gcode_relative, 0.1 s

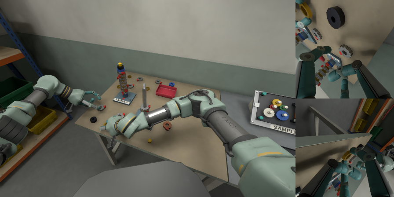R 496 135 18, 53 52 -67, 48 47 74, 36, tips 0 28 102, 22 11 151, -22 11 151. L 647 217 34, 5 -67 -74, -7 74 -67, 65, tips 0 -28 102, 41 -24 147, -40 -23 147. Base. Head -9 43. Camera 109 -11 553, 72 -11 -68, -15 -99 0

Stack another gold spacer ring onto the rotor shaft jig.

T1 G91 G1 X0.6 Y-8.9 Z17.8 A0.0 B0.0 C0.0 S32.0
